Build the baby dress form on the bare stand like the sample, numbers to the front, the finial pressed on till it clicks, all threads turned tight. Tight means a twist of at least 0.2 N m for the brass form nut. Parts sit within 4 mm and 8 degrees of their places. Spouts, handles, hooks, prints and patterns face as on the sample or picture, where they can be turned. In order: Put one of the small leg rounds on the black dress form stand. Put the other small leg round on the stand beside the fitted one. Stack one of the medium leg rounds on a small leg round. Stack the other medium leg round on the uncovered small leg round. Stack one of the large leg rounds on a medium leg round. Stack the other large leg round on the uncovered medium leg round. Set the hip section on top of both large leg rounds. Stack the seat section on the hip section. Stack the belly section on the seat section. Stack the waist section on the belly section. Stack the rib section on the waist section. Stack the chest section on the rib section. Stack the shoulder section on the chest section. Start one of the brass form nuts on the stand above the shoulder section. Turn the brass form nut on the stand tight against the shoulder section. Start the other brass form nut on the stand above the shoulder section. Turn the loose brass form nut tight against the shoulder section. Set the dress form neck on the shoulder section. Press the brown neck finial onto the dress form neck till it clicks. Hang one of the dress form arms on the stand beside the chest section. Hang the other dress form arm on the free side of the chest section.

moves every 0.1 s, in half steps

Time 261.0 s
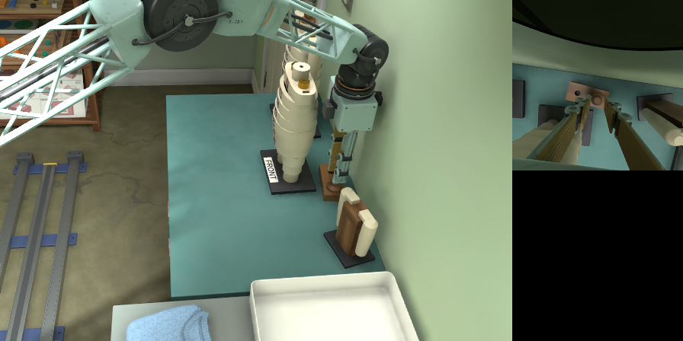C541 R568732515501600500513500401035e474600459

R500538500
R500526500
R500518500
hold
hold
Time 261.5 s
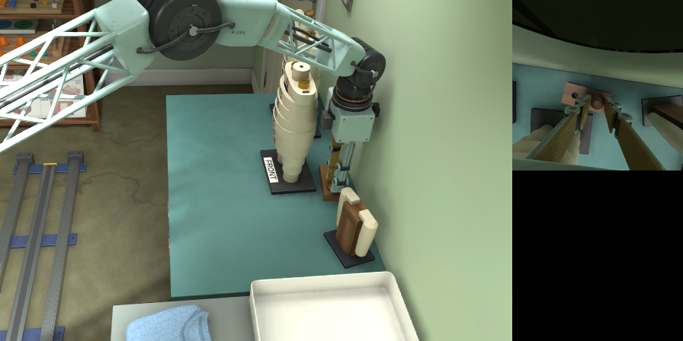C541 R568738515501600501513500401035e475603460

hold
R500500500500500500476
hold
hold
hold
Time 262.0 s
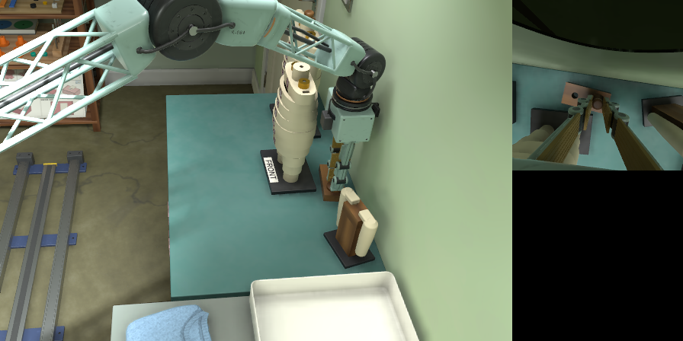C541 R568738515501600501513500401024e475603460

hold
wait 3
R500484500
R498464497
R493444487
R488434477500502500500
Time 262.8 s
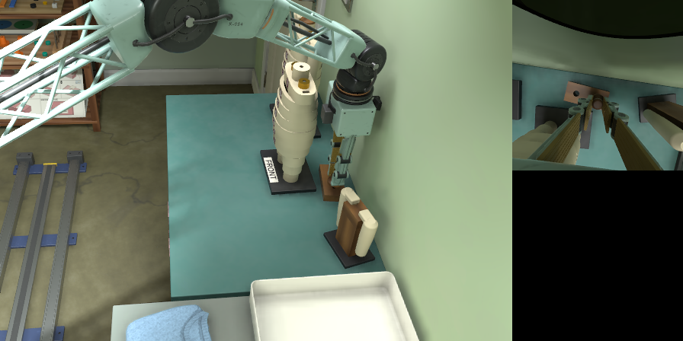C541 R567732514502600501513500401024e473598458

R485420469498506501500
R483404466498510501500
R483400466498512504500
R479398468498512504500
R478400474498512504500
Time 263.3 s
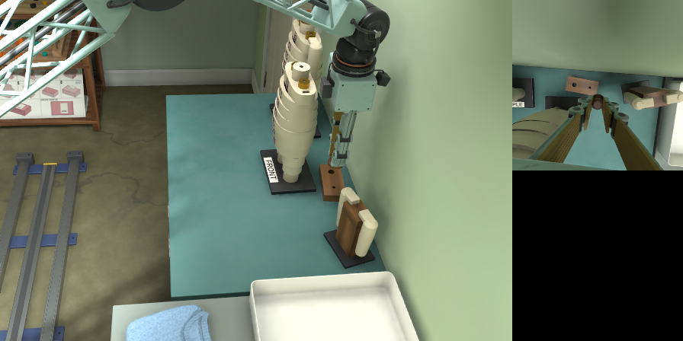C541 R563708506503600501505501400024e466577451

R476398478497512502500
R477396482497514502500
R473396487498514504500
R472396495500514503500
R471398504500512503500
